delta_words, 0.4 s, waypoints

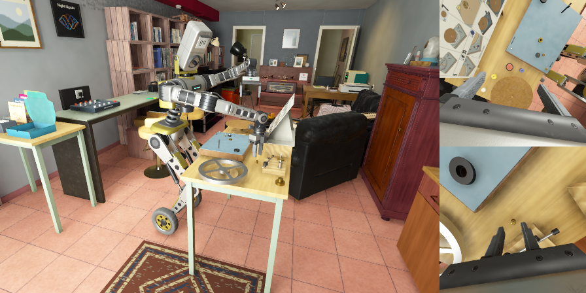R 221 525 1213, 0 100 0, 75 0 66, 35. L 210 274 1620, -1 98 -22, -100 0 5, 110. Base. Camera 581, 1 37 93, 100 -2 0

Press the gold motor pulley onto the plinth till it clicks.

R right 0 L right 9 up 1 away 17 tipnear 2 ccw 19 B500500500
